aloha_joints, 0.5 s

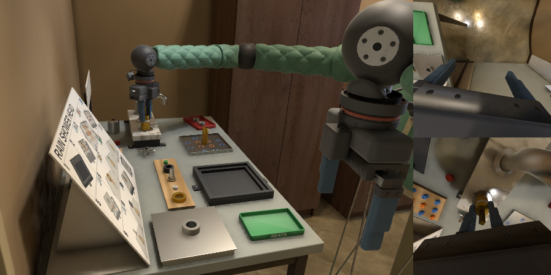R joints 84 47 -82 86 85 -93 -106, 883 -331 100, 0 0 -100, -57 -82 0, 26. L joints 97 83 -79 125 -80 103 -136, 559 470 252, 0 0 -100, 0 100 0, 110. Torso joints 623. Base. Camera 784 811 493, -10 -92 -38, -99 9 5
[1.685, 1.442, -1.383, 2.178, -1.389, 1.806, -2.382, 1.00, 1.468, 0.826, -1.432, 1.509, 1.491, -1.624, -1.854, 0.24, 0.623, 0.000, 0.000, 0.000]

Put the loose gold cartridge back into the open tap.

[1.685, 1.439, -1.383, 2.175, -1.389, 1.807, -2.381, 1.00, 1.461, 0.824, -1.434, 1.506, 1.488, -1.618, -1.856, 0.40, 0.622, 0.000, 0.000, 0.000]
